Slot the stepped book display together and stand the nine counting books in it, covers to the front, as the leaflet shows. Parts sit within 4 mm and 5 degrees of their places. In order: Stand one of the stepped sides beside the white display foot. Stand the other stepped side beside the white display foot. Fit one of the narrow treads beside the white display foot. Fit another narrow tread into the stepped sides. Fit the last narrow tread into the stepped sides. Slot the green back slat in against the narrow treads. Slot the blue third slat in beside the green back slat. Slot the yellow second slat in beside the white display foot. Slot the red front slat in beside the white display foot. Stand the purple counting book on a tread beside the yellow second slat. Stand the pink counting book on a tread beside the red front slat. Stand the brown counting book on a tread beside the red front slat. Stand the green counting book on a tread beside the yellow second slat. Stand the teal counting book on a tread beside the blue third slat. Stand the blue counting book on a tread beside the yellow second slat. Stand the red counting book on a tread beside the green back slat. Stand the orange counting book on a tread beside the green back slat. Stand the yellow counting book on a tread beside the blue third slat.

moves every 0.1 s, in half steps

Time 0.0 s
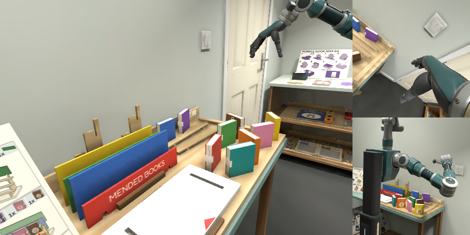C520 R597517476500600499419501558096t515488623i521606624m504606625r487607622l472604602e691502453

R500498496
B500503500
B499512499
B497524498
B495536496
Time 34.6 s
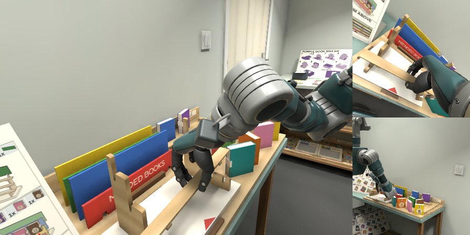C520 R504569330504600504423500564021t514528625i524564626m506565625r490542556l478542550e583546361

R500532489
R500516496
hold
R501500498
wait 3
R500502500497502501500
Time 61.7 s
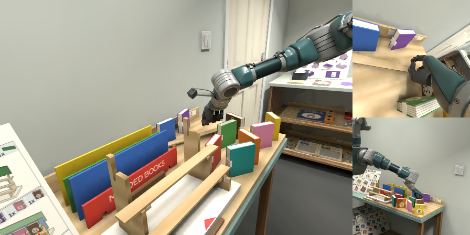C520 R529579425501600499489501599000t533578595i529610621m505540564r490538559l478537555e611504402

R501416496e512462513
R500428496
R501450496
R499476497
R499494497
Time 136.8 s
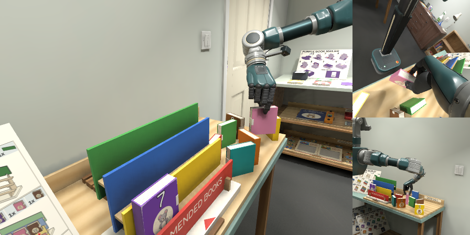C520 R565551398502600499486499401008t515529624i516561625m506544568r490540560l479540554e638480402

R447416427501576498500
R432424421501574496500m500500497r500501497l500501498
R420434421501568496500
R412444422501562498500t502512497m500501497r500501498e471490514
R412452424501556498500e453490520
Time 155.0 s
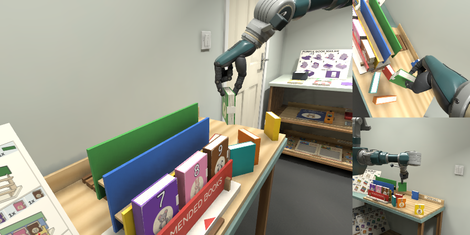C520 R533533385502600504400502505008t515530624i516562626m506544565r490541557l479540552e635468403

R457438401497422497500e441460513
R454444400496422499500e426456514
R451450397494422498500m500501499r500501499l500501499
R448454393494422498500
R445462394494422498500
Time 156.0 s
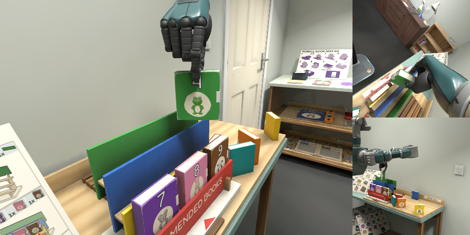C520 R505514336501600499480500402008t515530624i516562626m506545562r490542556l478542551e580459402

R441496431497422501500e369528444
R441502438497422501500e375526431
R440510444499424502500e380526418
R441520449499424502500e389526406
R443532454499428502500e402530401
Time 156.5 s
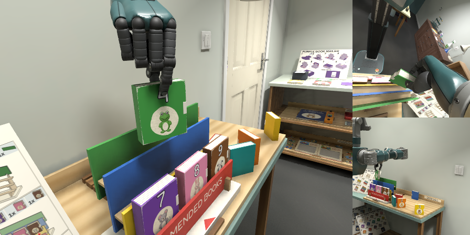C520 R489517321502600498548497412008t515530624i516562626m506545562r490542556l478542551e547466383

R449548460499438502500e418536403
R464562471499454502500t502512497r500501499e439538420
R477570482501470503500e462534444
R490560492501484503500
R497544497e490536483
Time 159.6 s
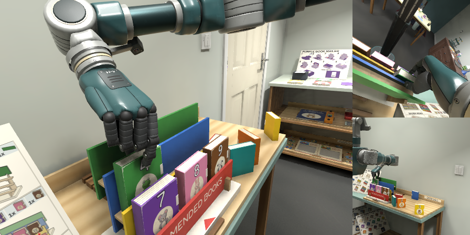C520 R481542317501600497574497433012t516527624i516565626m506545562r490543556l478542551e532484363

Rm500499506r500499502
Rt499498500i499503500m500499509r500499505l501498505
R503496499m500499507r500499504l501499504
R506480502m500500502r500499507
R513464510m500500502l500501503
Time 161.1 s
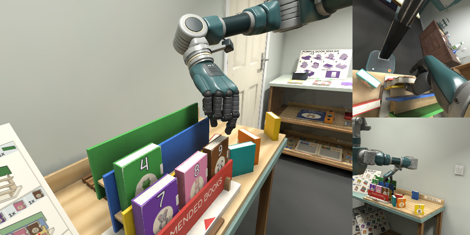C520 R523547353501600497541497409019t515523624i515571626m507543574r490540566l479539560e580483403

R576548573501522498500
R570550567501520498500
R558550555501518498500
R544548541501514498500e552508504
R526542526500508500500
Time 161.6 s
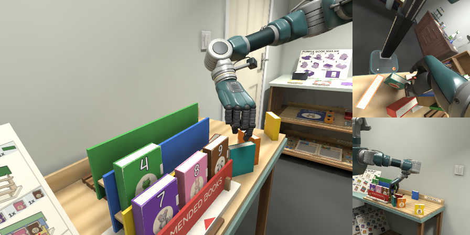C520 R539560368502600497526497403019t515523624i515571626m507543574r490540566l479539560e602487407

R513534511
R506522502
hold
R501502496
hold
hold
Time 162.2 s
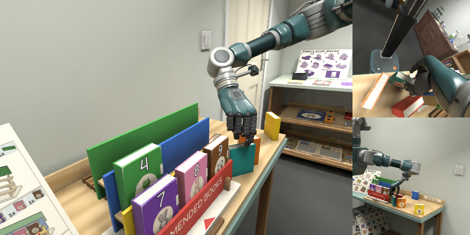C520 R540564369501600497526496403019t515523624i515571626m507543574r490540566l479539560e604488407

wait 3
R499498497
hold
hold
R500500496
hold
hold
R501504498502504501500
R499508497
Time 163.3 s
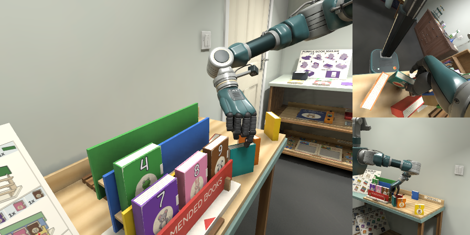C520 R540564369501600497525497403019t515523624i515571626m507543574r490540566l479539560e604489407

R500510496
R500510496
R501512498
R501512498t500503500i500495500
R501510498t500505500i500493500
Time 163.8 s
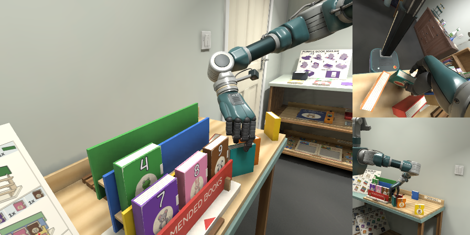C520 R540567369501600497524497403019t515523624i515571626m507543574r490540566l479539560e603490407

R501510496t500505500i500493500
R501510496t500505500i500493499
R499510497t500504500i501493500
R499506497t500504500i501493500
Rt500502499i500496499
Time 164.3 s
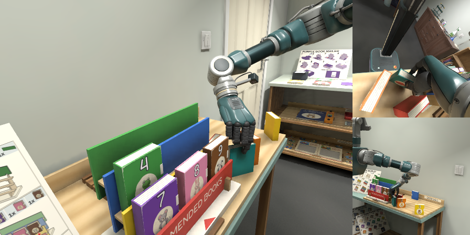C520 R540570369501600497524497403009t515528625i516562627m507543574r490540566l479539560e603491406

Rt501507498i501493497m500500498r500500499l500501498
Rt501511496i502489495m500500497r500500497l500500497
R501500498501502498500t501512497l501500497
Rt501512497i502489497m500500497r500500497l501500497
R500486496500502500500i501489497m500500497r500500497
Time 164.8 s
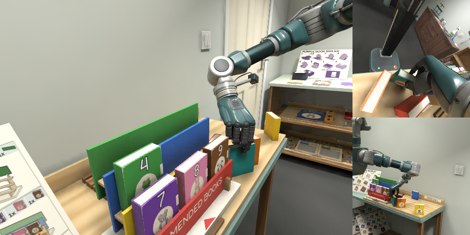C520 R540570369502600498523497403008t515529624i516561625m507543571r490540563l479539556e603491406

R500468494500506500500m500500497l500500498
R499444491502520501500m500500497r500500497l500500498e526472506
R498424484503536499500e538464507
R494412478503554497500m500500497r500501497l500501498e550462505
R491408473503566497500e559462502
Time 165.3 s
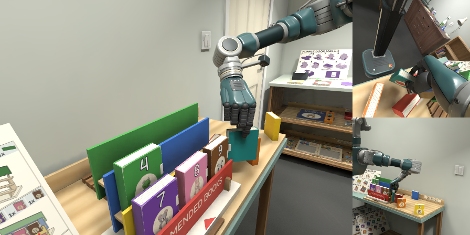C520 R539555367502600499498499400008t515529624i515561625m507544567r491540559l479540553e610484408

R487410469503572499500m500500497l500501498e558460499
R479414466503574499500m500500497r499501498e544460498
R469422464501574496500
R460430465501570498500
R454440464501566498500m500502499r500502499l500501499
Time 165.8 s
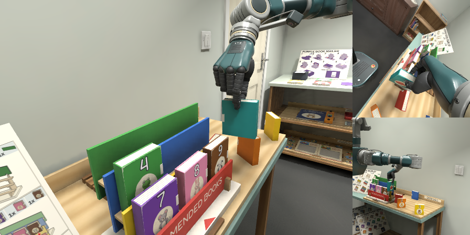C520 R532533359504600500438502422008t515529624i515561625m507544563r490542556l478541551e619475408

R449446465503562499500
R446454463503560499500
R442458462501558498500
R440464461500560500500
R440468461502562501500e415464492
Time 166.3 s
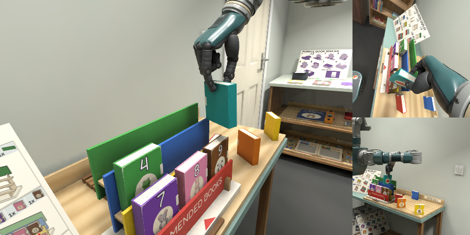C520 R517522350505600499406505466009t515529624i515562625m507545562r490543556l478542551e604467408

R443474460502564501500
R443480458503570503500
R447488460502574505500
R453496460502576505500
R463512462502574505500
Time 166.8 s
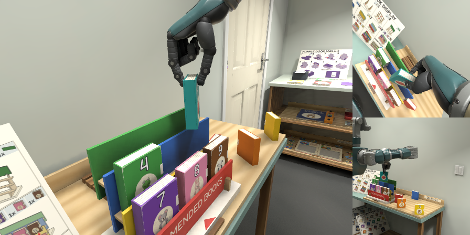C520 R503518341502600499404502528009t515529624i515562625m507545562r490543556l478542551e575460401

R471528465502570507500e395502445
R479546472502558507500
R485560479502542505500
R493564486501524503500
R497552492500512500500
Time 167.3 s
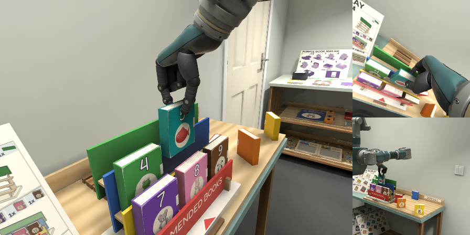C520 R497530334497600501426497567009t515529624i515562626m507545562r490543556l478542551e555466390

R501534496
R501518496
R500508496
hold
hold
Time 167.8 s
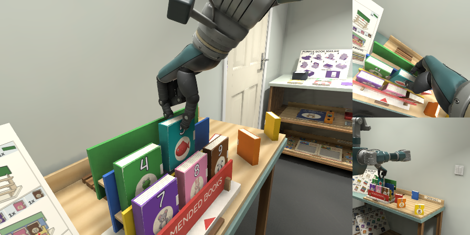C520 R497535334497600501427498568009t515529624i515562626m507545562r490543556l478542551e553470389

hold
R497504503501498498500
R495510507501496498500
R496514505
R498516499
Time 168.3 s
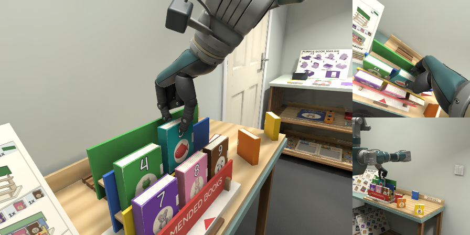C520 R496538336498600501426498567009t515529624i515562626m507545562r490543556l478542551e554471390

R499518497e494504500
R501518498
R501516498
R501514498
R500510496
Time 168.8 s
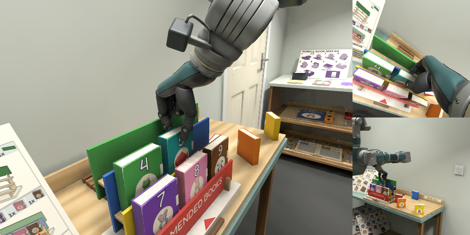C520 R496542336498600501426498567009t515529624i515562626m507545562r490543556l478542551e554473390

R500506496t501508498i501491497
Rt500503499i500497499
R501500498501498498500t500499500i500501500
Rt500499500i500501500
Rt500498500i500502500
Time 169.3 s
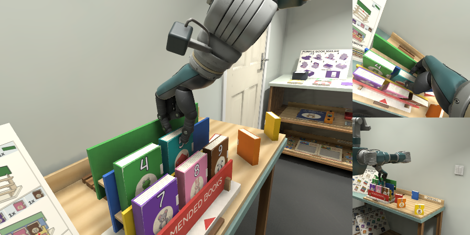C520 R496543336499600501425499566012t515527624i515563626m507546563r490543556l478542551e554473390

Rt500498500i500503500
Rt500496500i500505500
Rt500497500
R501496496t500499500i500504500m500499505r500498504l500499504
R501478498i500502500m500498507l500499503
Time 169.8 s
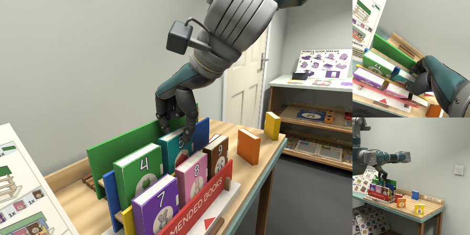C520 R496542336499600501425499566017t515524624i515569626m507545565r490542558l478541552e554473390

R499458504m499498507r500498507l501498506
R494444526m499499507r500500504l500499503
R489442554502502501500t500498500i500502500r500500504
R485458587m500500502r500500502l500500502e561468537
R481482609500504500500m500501502r500500502e568484540
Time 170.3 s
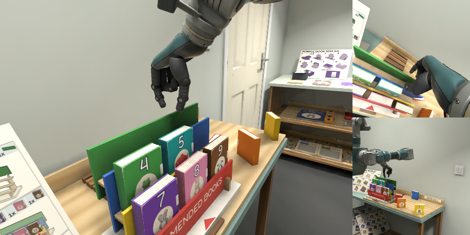C520 R493530350499600502426498567019t515523624i515571626m506543573r490541564l478539557e562466395

R481508617r500500502e569504538
R484526616500502500500l501500502e563512531
R489538614502502501500r500499501
R490540612501502503500r500499501
R490546612501502503500
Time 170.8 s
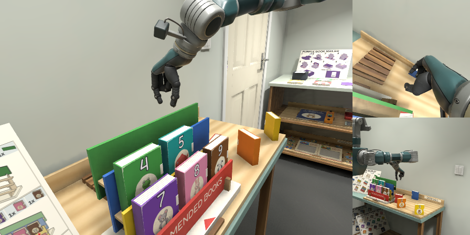C520 R490538381499600501428498569020t515523624i515572626m506544574r490540566l479539559e578469403

R491550610
R489550610502502501500e522524509
R489550610e516522504
R490550608501502503500e510524502
R490550601501502503500e498528499
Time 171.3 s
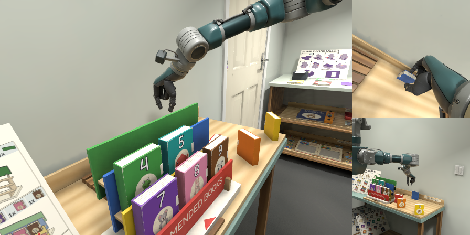C520 R487552411498600501428498570020t515523624i515572626m506544574r490540566l479539559e584476405

R491548582502502501500e491528496
R493546562e485526494
R494538536
R498534516
R499522504
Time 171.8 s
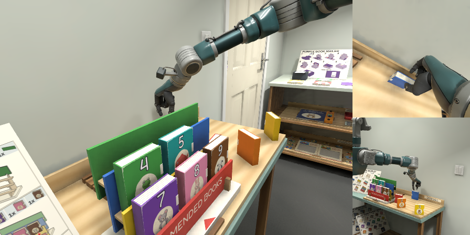C520 R486563424499600502429498570020t515523624i515572626m506544574r490540566l479539559e581481404

R501510498
hold
hold
hold
R501500498
R499504502502502501500
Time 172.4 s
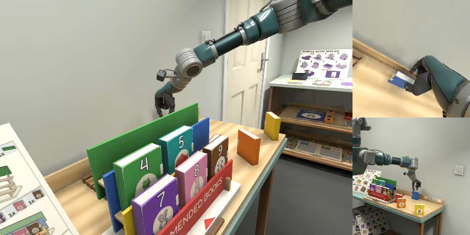C520 R486564424498600502429497570020t515523624i515572626m506544574r490540566l479539559e581482404

R499508502
R499510497
R500510496
R501510496
R501510498
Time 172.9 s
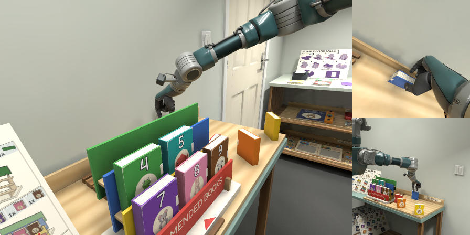C520 R485567425498600503429497571020t515523624i515572626m506544574r490540566l479539559e581484403

R501510498
R501510496t500504500i500494500
R501510496
R500510496t500504500i500494500
R500510496t500504500i500494500
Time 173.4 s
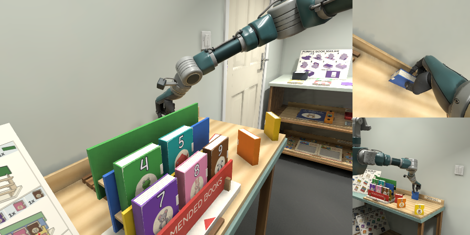C520 R485570425498600503430497571013t515527624i516566626m506544574r490540566l479539559e580486403

R500508496i500494500
Rt500503500i500494500
Rt500499500i500497499
Rt501504499i501494498m500500499r500500499
Rt501509498i502491497m500500497r500500497l500500497
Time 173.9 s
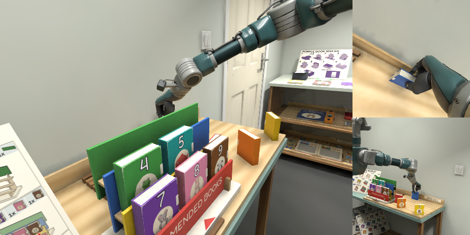C520 R485571425498600503429497571010t515527624i516561625m506544574r490540566l479539559e580487403

R503488497500498500500t501513497i501489497
R506470491501494498500i501490497m500500497r500500497
R510448480501482498500t501512497i501489497m500500497r500500497l501501498e519466512
R518432466501466498500m500500497r500500497l501501498e536450517
R527420453501450496500m500500497r500500497l501501498
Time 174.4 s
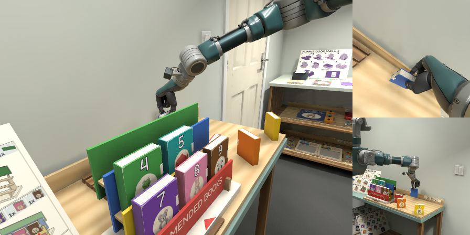C520 R488560420499600503418497557009t515529624i515561626m506544569r490540561l479540555e585480405

R534414440501438496500m500500497r500500497l500500498
R535414432501430496500
R535416432500426496500i502489496m500500497r500501497l500500498
R535418432500426496500
R534422432500426496500
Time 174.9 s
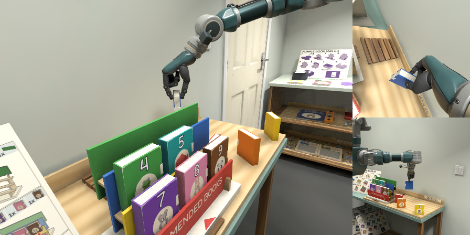C520 R497538404500600504400501498009t515529624i516561625m506544565r491541557l479540552e600468408

R534426432498424495500m500500497r499501499l500501499
R533428433498424495500e517492500
R533432433497426497500e504492500
R531436433497426497500r500502499l500501499
R530442435497424497500
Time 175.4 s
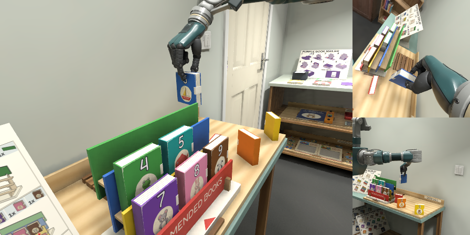C520 R506521387501600504423503436009t515529624i516561625m506544563r490542556l478542551e604465408

R528448436497424497500
R522458438495426496500e458498496
R520466439494426498500e455496495
R517476442496426499500e449496493
R514486443496424499500
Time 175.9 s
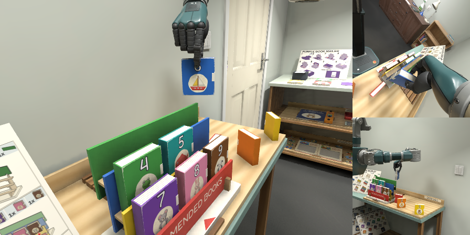C520 R511512372500600501481501402009t515529624i516561625m506544563r490543556l478542551e594464407

R509494445496426499500
R506504446496426499500
R505512448498426499500e426510479
R503520449498426499500e426506475
R501534453498432499500e435512474
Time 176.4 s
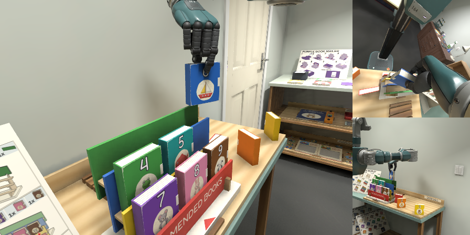C520 R512515359501600498547498412009t515529624i516561625m506544563r490543556l478542551e576467402

R500552457498438499500e441526476
R500564468498452499500e452532479
R500568478497468501500
R501566487500482500500
R501548492
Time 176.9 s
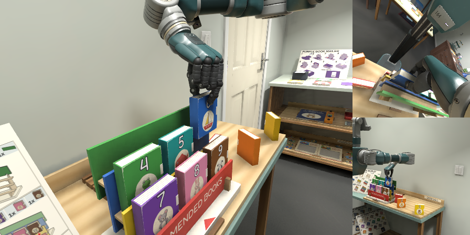C520 R512531353502600497573497432009t515529624i516561625m506544563r490543556l478542551e566475398

R500532494
R501516496
R501506496
hold
hold
hold
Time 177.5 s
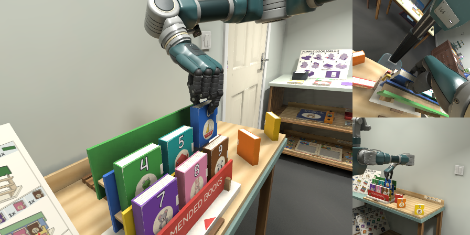C520 R513535353502600497573497431009t515529624i516561625m506544563r490543556l478542551e565477397

R500508496502498505500
R502518494504498510500
R502524494
R501524496e504504501
R499522497
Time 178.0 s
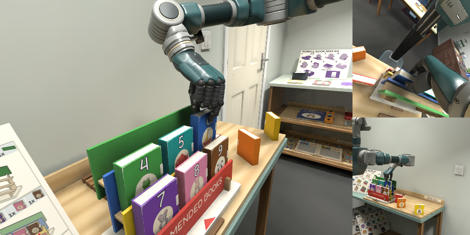C520 R513540353497600499573502432009t515529624i516561625m506544563r490543556l478542551e566479398

R499518497
R501514496
R501510496t501510498i501492498
Rt500503499i500497499
R501500498t500499500i500501500
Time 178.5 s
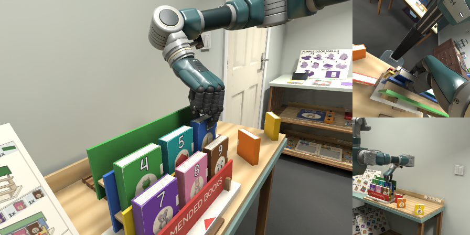C520 R512543353497600499573502432009t515529624i515562626m506544563r490543556l478542551e566480398

R501500498500498500500t500498500i500501500
Rt500497500i500501500
Rt500497500i500501499
Rt500495500i500506499m500500502r500499501l500499501
Rt500495500m500497504r500499502l500500503
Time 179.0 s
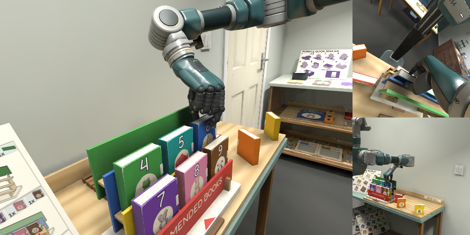C520 R512543353497600499574502433015t515525624i516566625m506544564r490542556l478542551e566480398

Rt500495500m500499507r500498506l500499504
R501496496t500498500m500500506r500499504l501498506
R504480500t500502500m500501506r500499507l501498503
R510462508m500501505r500499505l500499502
R527464530502498501500m500500502l500500502
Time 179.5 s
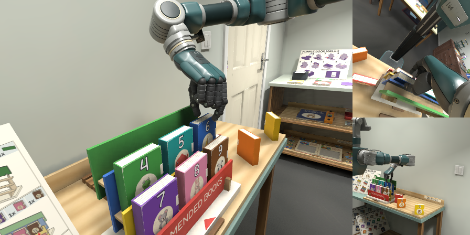C520 R514538354497600499574502433018t515524624i516569625m506543573r490540565l478540557e567478398

R543480554503496499500t500499500i499502500m500500502e551486524
R551514572501492496500r500500501e553500523
R547546581498486493500e539512515
R528572580498484493500l501499501
R510580573500486496500
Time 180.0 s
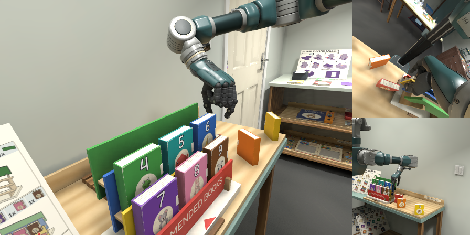C520 R524547375500600498580499440020t515522624i515571625m506543574r490540566l479539559e578480403

R504580555501490496500
R500572539501494496500
R498556521
R499542508e486516492
R500524500
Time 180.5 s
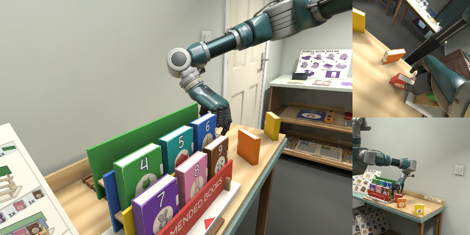C520 R525563383503600498582497444020t515522624i515571625m506543574r490540566l479539559e575488401

R501510498
hold
hold
hold
R499502497
R498506495502498501500
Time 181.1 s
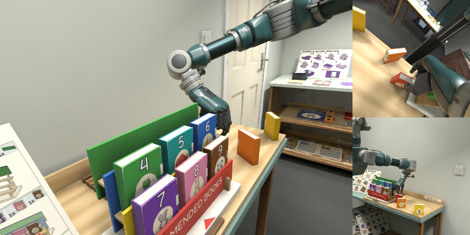C520 R524564383502600499583497444020t515522624i515571625m506543574r490540566l479539559e575488401

R498508495
R500508496
R501508498501500498500
R501510498
R501510498
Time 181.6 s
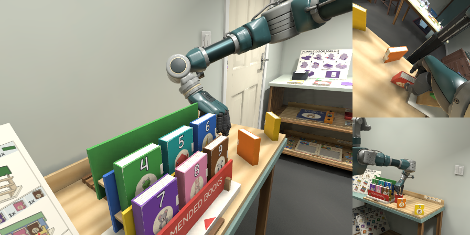C520 R524567383503600499583497444020t515522624i515571625m506543574r490540566l479539559e574489400

R501508496
R501508496t500504500i500496500
R501508498
R501510498t500504500
R499510497t500504500i500496500
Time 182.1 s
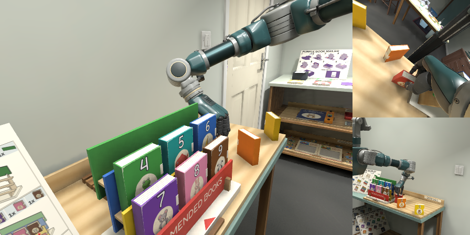C520 R524570383503600499583497444014t515526624i515568625m506543574r490540566l479539559e574491400

R500506496
R501502496t500503500i500496500
Rt500503500i500496500
Rt500503500i500496500
Rt500499500i501500500
Rt501504499i501496499r500500499
Rt501508498i501492498m500500497r500500497l500500498
Rt501511497i501490497
